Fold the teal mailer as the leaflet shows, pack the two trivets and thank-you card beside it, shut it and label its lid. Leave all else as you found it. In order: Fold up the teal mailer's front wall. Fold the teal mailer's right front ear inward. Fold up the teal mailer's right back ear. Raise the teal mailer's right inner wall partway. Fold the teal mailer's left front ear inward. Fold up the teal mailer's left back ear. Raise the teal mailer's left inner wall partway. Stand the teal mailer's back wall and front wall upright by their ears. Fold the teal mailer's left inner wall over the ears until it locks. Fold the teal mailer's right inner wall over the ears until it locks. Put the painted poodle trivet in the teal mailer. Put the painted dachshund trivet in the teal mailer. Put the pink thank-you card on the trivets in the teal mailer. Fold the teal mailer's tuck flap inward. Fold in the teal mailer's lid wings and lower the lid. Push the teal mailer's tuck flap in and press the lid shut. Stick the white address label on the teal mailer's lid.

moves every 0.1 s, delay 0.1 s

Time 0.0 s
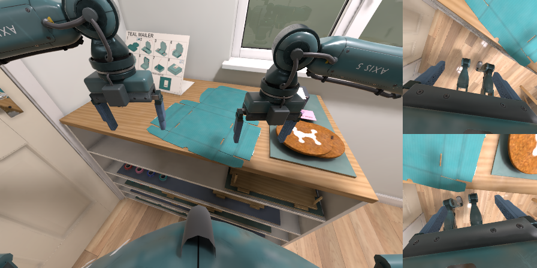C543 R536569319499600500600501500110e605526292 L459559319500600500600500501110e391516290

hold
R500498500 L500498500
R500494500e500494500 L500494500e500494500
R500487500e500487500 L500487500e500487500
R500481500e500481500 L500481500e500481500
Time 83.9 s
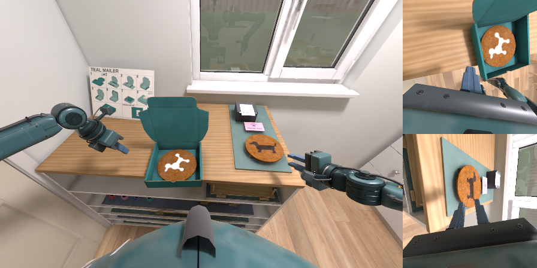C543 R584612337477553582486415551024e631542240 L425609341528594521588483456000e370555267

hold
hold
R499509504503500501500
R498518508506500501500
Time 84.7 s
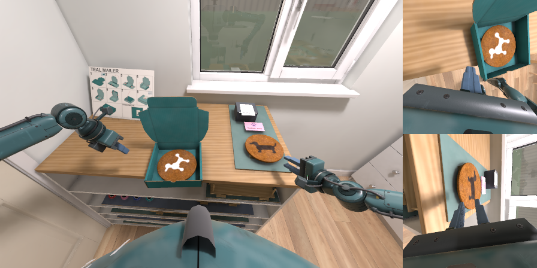C543 R583621341477544587488410542024e630546249 L425609341528594521588483456000e370555266

R495524515508500502500
R494519519
R494514522
R495509520
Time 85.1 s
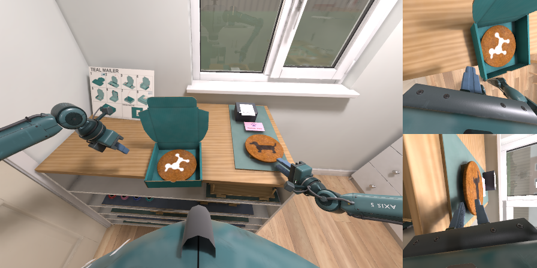C543 R581631348476534591491406533024e626554261 L425609341528594521588483456000e370555266

R497505513500500500494
R499501505
R500494501500500500489
R500484500
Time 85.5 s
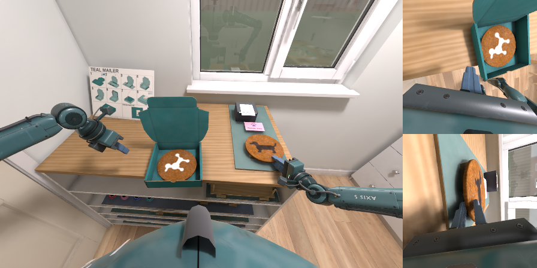C543 R580634353476534591491406533018e623557266 L425609341528594521588483456000e370555266

R500475500501500500493
R500467500503500501493
R500464500506500502494
R500464501509500503495e505490490
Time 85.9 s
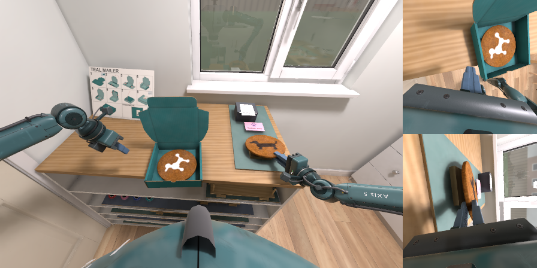C543 R580624354475531592492405530010e626553262 L425609341528594521588483456000e370555266

R500472501509500503495
R500486501505500501495
R500497500
R500500500501500500500
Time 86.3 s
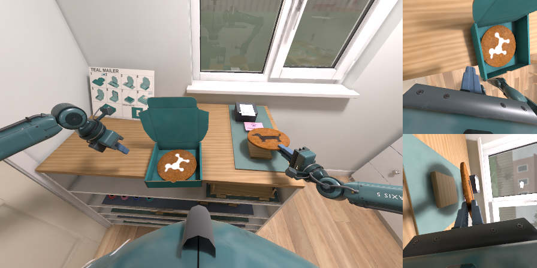C543 R580613354475521594494402521009e627550258 L425609341528594521588483456000e370555266

hold
hold
hold
R479499491500497500500
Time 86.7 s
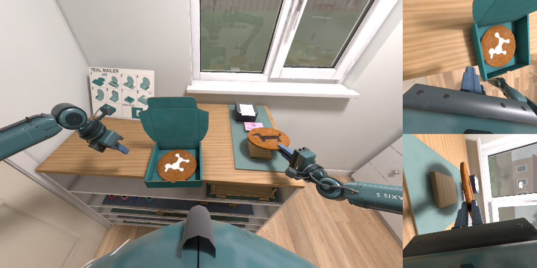C543 R580613354475521595494402520009e627550258 L425609341528594521588483456000e370555266

R459497481501494501500
R449497476501492501500
R448497476501491501500
R449497477501492501500e493507515
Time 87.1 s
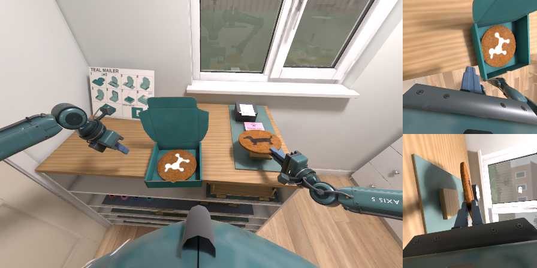C543 R566612347468520593494402519009e627552260 L425609341528594521588483456000e370555266

R449496477502492501500
R449496477501492500500
R450498476501492500500
R450497476501492501500e486514521
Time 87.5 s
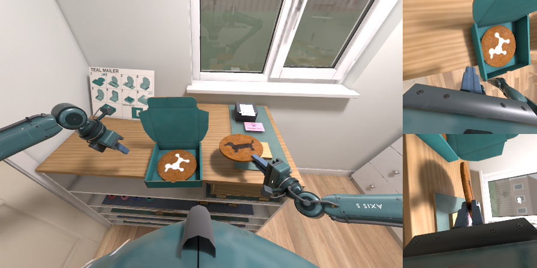C543 R545611338457518589492402517009e623556266 L425610341528594521588483456000e370555266

R449497477501491501500e482515524
R450499481501491501500e479516525
R449501486501491501500e475518526
R449505494501492501500e470519529
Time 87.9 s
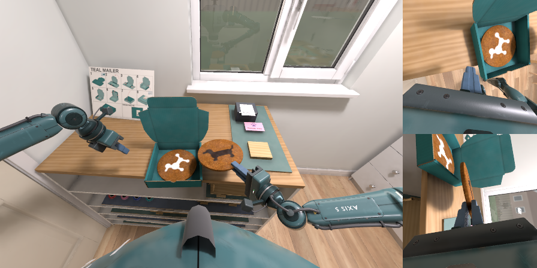C543 R524611329447517583491401514009e616562276 L425609341528594521588483456000e370555266

R449508503501492500500e467518529
R450510510501491500500e465516527
R450511514501491501500e463513526
R450513516501491501500e460512524
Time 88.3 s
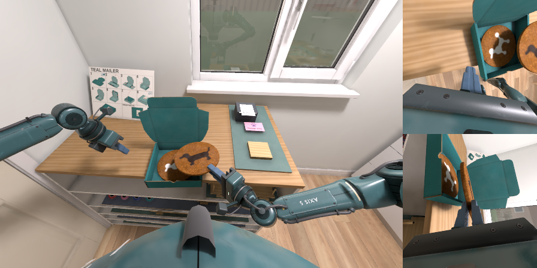C543 R502614329437515576490401512009e603570287 L425610341528594521588483456000e370555266

R454512515501492500500e463511519
R471508510501495500500e476507511
R490503504
R500500500
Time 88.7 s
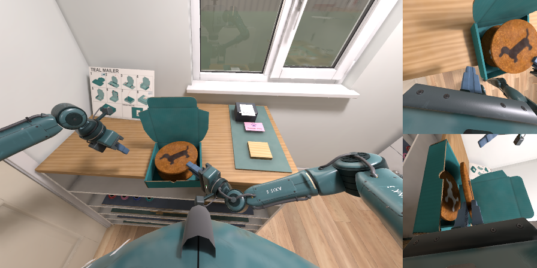C543 R484618335429514569490401509009e589574295 L425610341528594521588483456000e371555266

hold
hold
hold
R498506503497500497500
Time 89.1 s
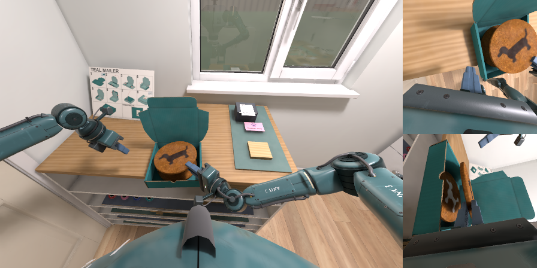C543 R484618335429514569490401509009e588574296 L425610341528594521588483456000e370555266

R495512505493500493500
R494515506492500491500
R496516505491500490511
R498512503490500489500
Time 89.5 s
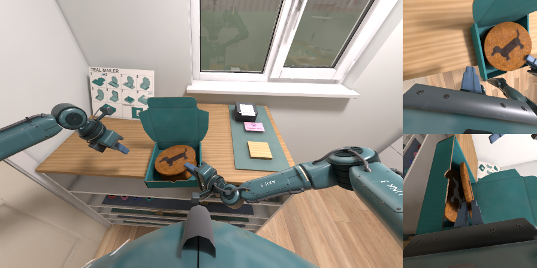C543 R482623337431527567481404519010e586572298 L425610341528594521588483456000e370555266

R500507502488500487518
R500507501487500486500e483465520
R500511500486500486515e478465519
R500514501486500486500e474466517
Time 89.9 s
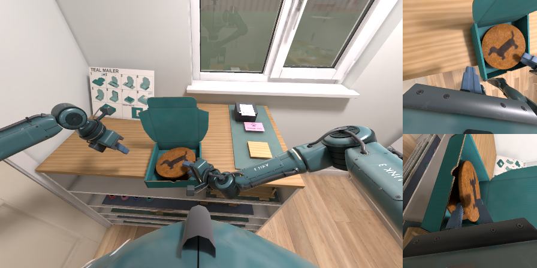C543 R481627338438550560464413535036e581562305 L425609341528594521588483456000e370555266

R501514502487501485513
R500512503488501486500
R501514502489501488515e473476508
R500513504488500488500e471479506
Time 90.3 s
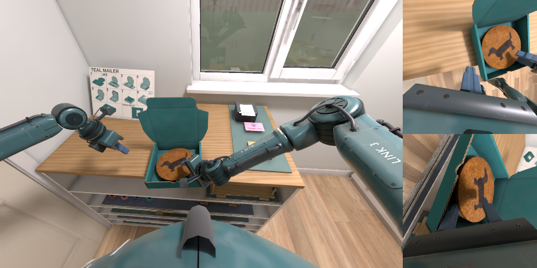C543 R480631339450571549449430549057e569548311 L425610341528594521588483456000e370555267

R501514504487500486517e468479504 Le500500500
R498512506487500486500e463478502 Le500497500
R497510505488501487500e462483500
R501498500493501492500e484487499
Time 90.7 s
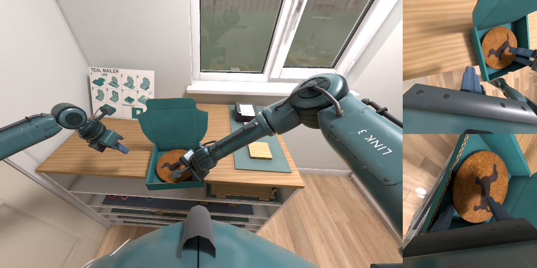C543 R479635340464587534437451560077e555537313 L425610341528594521588483456000e370555267

R505485496e511493500
R507468493e527490499
R505455496e526478497
R502467497e515482497
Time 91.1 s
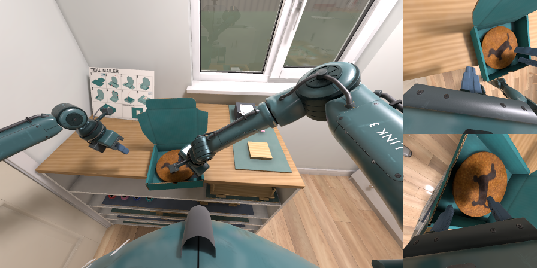C543 R481626338469590531436456562078e555531313 L425609341528594521588483456000e370554266

R500485499
R500500499499500500500
hold
hold
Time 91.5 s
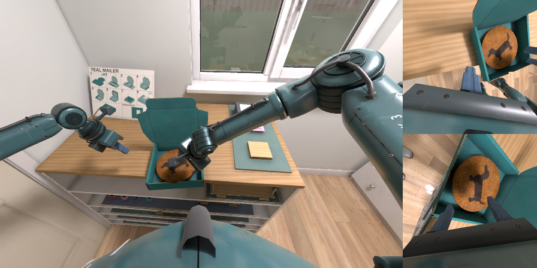C543 R482620338469590531435456562078e560527312 L425609341528594521588483456000e370555266

hold
B502498504
B510493517
B520486535
B530480551
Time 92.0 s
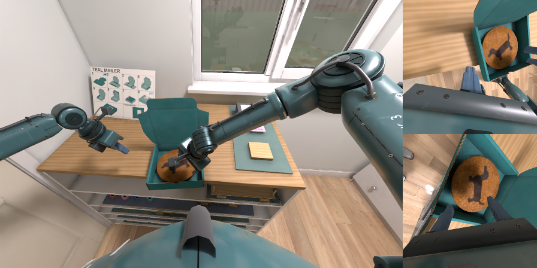C543 R482620338469590531436456562078e560527313 L425609342528594521588483456000e370555267

B536477560
B536477561
B531480553
B522485539
